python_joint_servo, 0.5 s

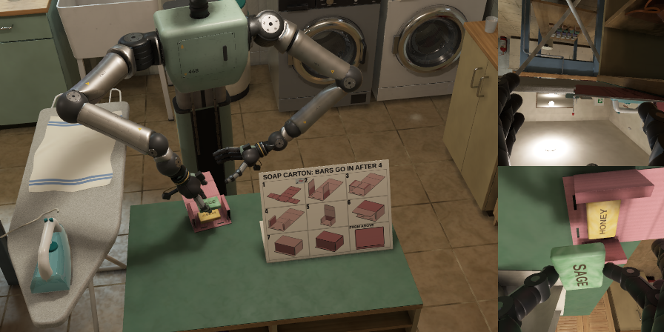R joints 92 46 -110 107 -51 11 -30, 489 -119 119, -5 43 -90, -100 -4 4, 45, tips 0 -32 145, 23 77 145, 0 30 146, -23 84 143. L joints 44 53 -125 115 17 14 -64, 212 5 7, 3 -95 -31, 100 3 0, 122, tips 0 71 145, 23 -69 147, 0 -69 147, -23 -69 146. Torso joints 794. Base. Camera 1971 -324 1561, -73 18 -66, 27 96 -4
right.servo_j([1.612, 0.805, -1.912, 1.871, -0.898, 0.201, -0.526])
right.gripper.move(0.045)
right.move_thumb(0.000, -0.032, 0.145)
right.move_index(0.023, 0.077, 0.145)
right.move_middle(0.000, 0.030, 0.146)
right.move_ring(-0.023, 0.084, 0.143)
left.servo_j([0.773, 0.923, -2.182, 2.004, 0.297, 0.251, -1.124])
left.gripper.move(0.122)
left.move_thumb(0.000, 0.071, 0.145)
left.move_index(0.023, -0.069, 0.147)
left.move_middle(0.000, -0.069, 0.147)
left.move_ring(-0.023, -0.069, 0.146)
torso.move(0.794)
base.move(0.000, 0.000, 0.000)

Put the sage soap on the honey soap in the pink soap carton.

right.servo_j([1.562, 0.855, -1.915, 1.995, -0.872, 0.108, -0.482])
right.gripper.move(0.030)
right.move_thumb(0.000, -0.021, 0.143)
right.move_middle(0.000, 0.013, 0.142)
right.move_ring(-0.023, 0.089, 0.140)
left.move_thumb(0.000, 0.070, 0.145)
